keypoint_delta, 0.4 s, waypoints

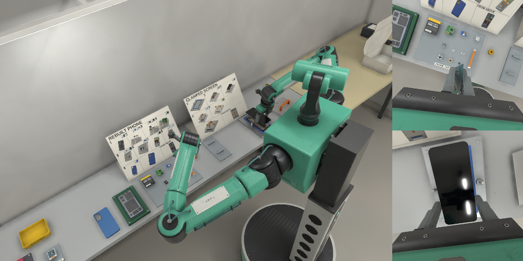R 285 1273 1337, -10 99 14, 81 0 59, 72. L -175 1121 924, -29 91 29, 71 0 71, 11. Base. Camera 1357, -7 71 70, 100 9 0

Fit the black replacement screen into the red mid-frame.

R502522500505502503499501496 L500500500497499497504499503 B500500500
